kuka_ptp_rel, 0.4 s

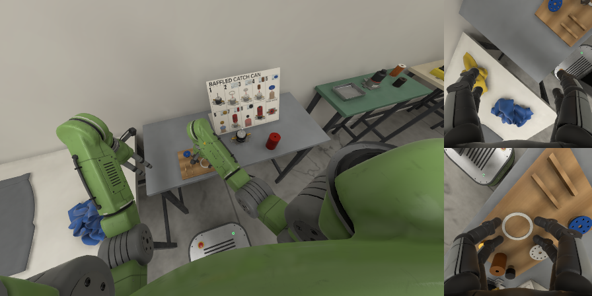R joints -21 -13 65 52 133 130 107, 475 -49 31, 0 0 -100, 69 72 0, 54, tips 18 -35 147, 18 35 146, -18 35 146, -18 -35 147. L joints 5 -29 86 72 117 151 150, 483 236 196, 26 3 -97, -76 -61 -22, 126, tips 18 74 147, 18 -74 147, -18 -74 147, -18 74 147. Torso joints 749. Base. Head -17 57. Camera 99 -20 732, 51 -16 -84, -30 -95 0

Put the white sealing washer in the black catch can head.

R: PTP_REL {A1 0.08, A2 0.55, A3 -1.30, A4 0.04, A5 0.79, A6 -1.21, A7 0.71}
R: GRIP(53.6)
L: PTP_REL {A1 -0.01, A2 -0.06, A3 0.03, A4 0.04, A5 -0.02, A6 0.01, A7 0.00}
